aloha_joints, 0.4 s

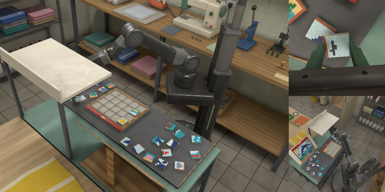R joints -23 66 43 0 70 32, 728 215 56, 0 0 -100, 16 99 0, 47. Torso joints 452. Base. Camera 359 1421 1081, -2 -77 -63, -100 -2 6
[-0.405, 1.159, 0.759, -0.004, 1.220, 0.566, 0.43, 0.452, 0.000, 0.000, 0.000]

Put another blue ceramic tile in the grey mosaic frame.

[-0.480, 1.066, 0.962, -0.007, 1.117, 0.046, 0.34, 0.452, 0.000, 0.000, 0.000]
